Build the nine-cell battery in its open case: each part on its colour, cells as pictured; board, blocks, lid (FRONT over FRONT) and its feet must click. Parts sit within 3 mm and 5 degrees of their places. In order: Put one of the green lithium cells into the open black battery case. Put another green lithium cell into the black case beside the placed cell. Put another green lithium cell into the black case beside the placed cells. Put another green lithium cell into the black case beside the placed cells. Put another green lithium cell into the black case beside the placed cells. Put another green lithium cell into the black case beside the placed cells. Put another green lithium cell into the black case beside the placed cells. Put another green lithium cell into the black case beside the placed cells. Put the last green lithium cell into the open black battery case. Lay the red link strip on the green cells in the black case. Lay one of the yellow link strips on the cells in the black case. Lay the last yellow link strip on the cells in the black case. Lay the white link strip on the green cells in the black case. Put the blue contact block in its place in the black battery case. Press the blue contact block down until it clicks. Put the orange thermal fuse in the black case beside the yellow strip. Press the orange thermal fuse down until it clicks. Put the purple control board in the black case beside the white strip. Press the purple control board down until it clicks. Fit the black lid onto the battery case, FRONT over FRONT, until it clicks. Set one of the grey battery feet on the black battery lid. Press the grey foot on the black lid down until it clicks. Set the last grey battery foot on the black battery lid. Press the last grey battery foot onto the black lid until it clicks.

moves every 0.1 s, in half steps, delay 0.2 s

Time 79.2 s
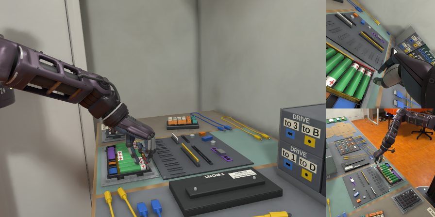C512 R485561384501600500599499514006t513526605i513553606m506536562r492534555l482533550e422490332

R499518496500472502500
R498514499500472500500e492512492
R497510503500482500500e497514497
R497504505500490500500
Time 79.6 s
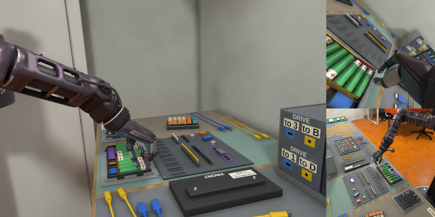C512 R485563384500600500596500527006t513526605i513553606m506536562r492534555l482533550e422491332

R498500507
R498500507
R498500507
R497500505
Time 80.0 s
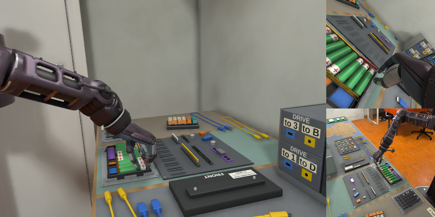C512 R485564384500600500594500533006t513526605i513553606m506536562r492534555l482533550e421492331

R497502505
R499504502
hold
hold
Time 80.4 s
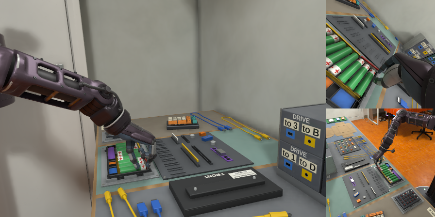C512 R485564385500600500594500533006t513526605i513553606m506536562r492534555l482533550e421492332

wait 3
R498494500
R500486500
R508474506
R521466517500502500500
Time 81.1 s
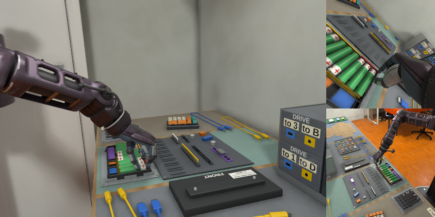C512 R485565385500600500594500533006t513526605i513553606m506536562r492534555l482533550e422492332

R547472538500508500500
R572484558498514499500
R588496573498518499500
R596500577500518498500e573506601
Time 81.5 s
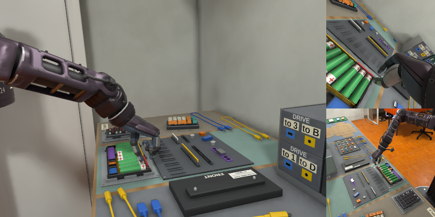C512 R489560387499600500595500531006t513526605i513553606m506536562r492534555l482533550e424490334

R593500574500518498500e564504606
R585502569500516498500
R565510554500512498500
R544520536500508498500
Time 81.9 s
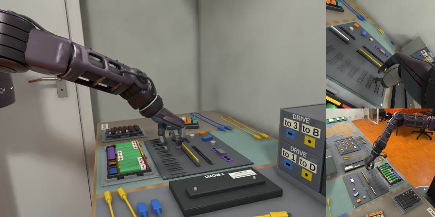C512 R506559401499600500598501521006t513526605i513553606m506536562r492534555l482533550e437491352

R520516516
R508508506
hold
hold
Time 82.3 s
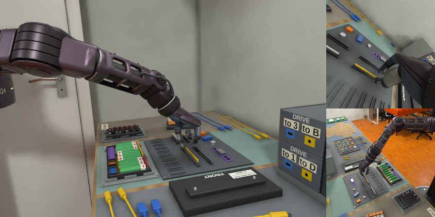C512 R516562408500600500599500515006t513526605i513553606m506536562r492534555l482533550e443495365

hold
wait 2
R498508500t500505500i501494500
R498516500
R498522500t500505500i501494500
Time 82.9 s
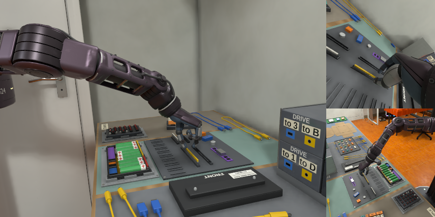C512 R516562408500600499599500515006t513526605i513553606m506536562r492534555l482533550e443495365

R499518502502500500500t500505500i501494500
R499512502t500505500i501494500
Rt500505500
Rt500504498i500495498
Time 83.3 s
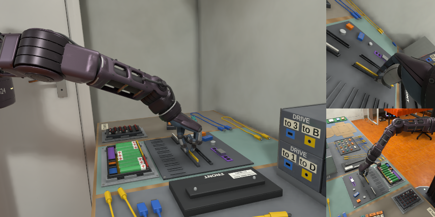C512 R516566408500600500599500515000t513532605i514546606m506536562r492534555l482533550e443498366

Rt501507497i501493497m500500498r500500498l501501498
Rm500500497
Ri501494498r500500497
Rt501506498m500500497l500500498
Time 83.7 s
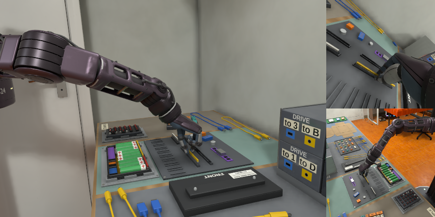C512 R516567408500600500599500515000t512532605i514545606m506536562r492534555l482533549e443498366

R496496501
R496480501i501493498m500500497r500500498l500500498
R489464499
R466454494
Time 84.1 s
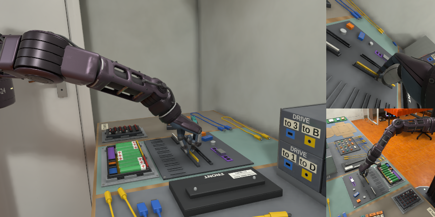C512 R516567408500600500599500515000t512533604i514545606m506537558r492534552l482533547e443498366

R435460487500500498500e477460442
R409474484501500496500m500501499r500501499l500501499e467468426
R396488481e460478421
R391494478501500496500
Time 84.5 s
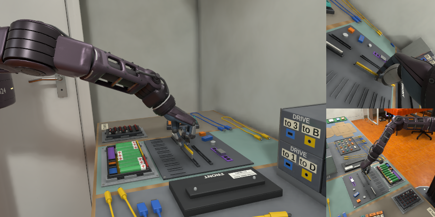C512 R511560407501600500599499515000t512533604i514545606m506536556r492534551l482534546e441492360

R389496478
R389496478501498496500
R390496480501498496500e451506438
R394496479501500496500e453504446
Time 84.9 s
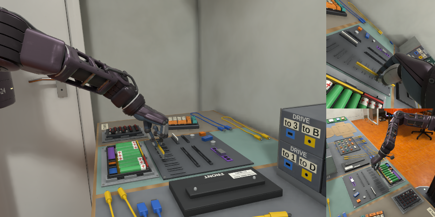C512 R491558403504600501599496514000t512533604i514545606m506537556r492535550l482535545e433490345

R403498483
R426506485500500498500
R449516492
R474514496
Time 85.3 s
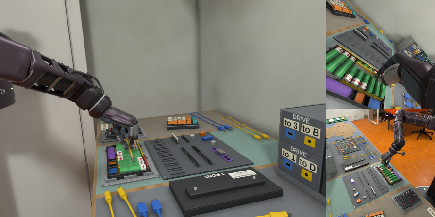C512 R472557399508600502599492515000t512533604i514545606m506537556r492535550l482535545e425491335

hold
R498500500
hold
hold
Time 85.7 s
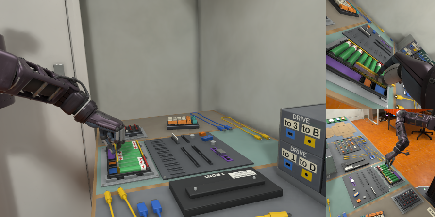C512 R466560398508600501599492515000t512533604i514545606m506537556r492535550l482535545e422493332

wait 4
R500500502
hold
hold
R499500502
hold
hold
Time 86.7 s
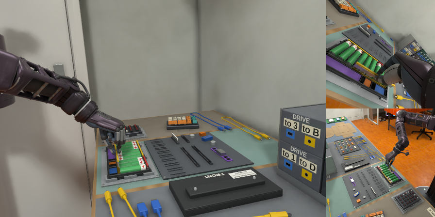C512 R466560398508600501599492515000t512533604i514545606m506537556r492535550l482535545e422493332

R497504503501502498500
R495508503503502497500
R497514503508502498500
R502518500508502500500
R502518500
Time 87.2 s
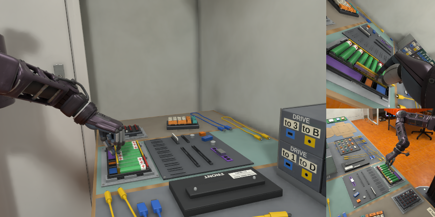C512 R466561398509600503599491514000t512533604i514545606m506537556r492535550l482535545e422494332

R500514502
R500508500
hold
R500502498498500499500
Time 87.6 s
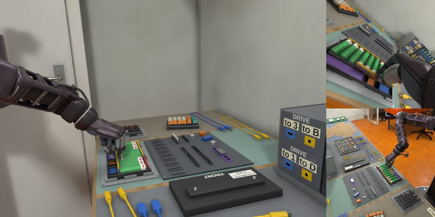C512 R466564398509599506599491513000t512533604i514545606m506537556r492535550l482535545e422496332

R498502500493500498500
R497502503
R495502503
hold
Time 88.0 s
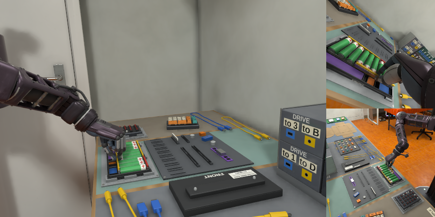C512 R466565398510599503599490513000t512533604i514545606m506537556r492535550l482535545e422497332

hold
R498500500t502506498i501494498
hold
hold
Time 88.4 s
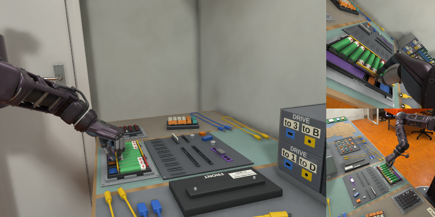C512 R466565398510599503599490513000t512533604i514545606m506537556r492535550l482535545e422497332

hold
Rt501505499i500495499
R498502500t500502500i500498500
R500500500t500499500i500501500
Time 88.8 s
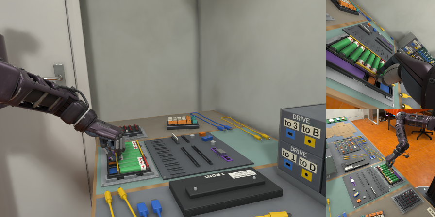C512 R466565398510599503599490513000t513533604i514545606m506537556r492535550l482535545e422497332

R500496502t500497500i500503500
R506480507t500495499i499506500
R512464516t500494499i499511499m500499503r500500502l500500501
R534464539499498502500i499510499m500499504r500500503l500500502
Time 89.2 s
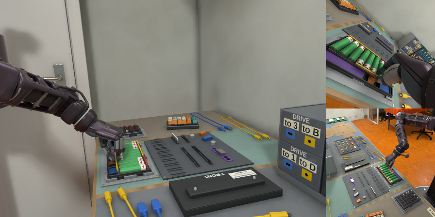C512 R466565397510599503599490513000t512529605i514544606m506537556r492535550l482535545e422497332

R559478562499498504500t500499500i499506498m500500505l500499504
R578492581498500507500i499502500m499500504l501498503
R584498588m499500502r500500502e569484596
R584500588497500505500i500499500m500500502l500500501e565482601
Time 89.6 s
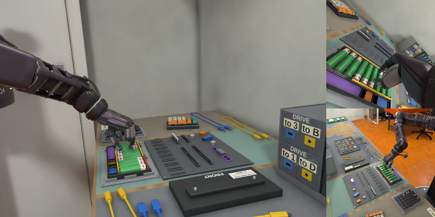C512 R473559405508600502599492514007t512525604i513553605m506537560r492535553l482534548e427494337

R585498586499498504500i500499500m500500501l500500501e555490604
R583496586499500504500r500500501l500500501e547498604
R583502584499500504500e539508608
R581500583499500504500r500499501
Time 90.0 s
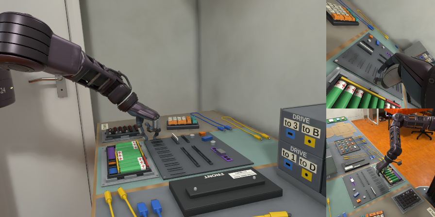C512 R489559421503600501599496514006t513526604i513553605m505537562r492535554l482533549e440491356

R575504578
R556512558499500502500
R536520538
R517518518
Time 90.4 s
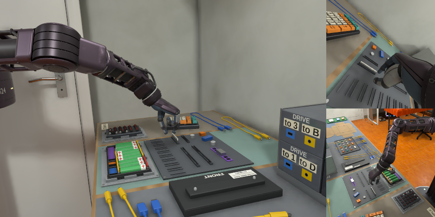C512 R504560436500600500599500514006t513526604i513553606m505537562r492534555l482533550e446493376

hold
hold
hold
hold
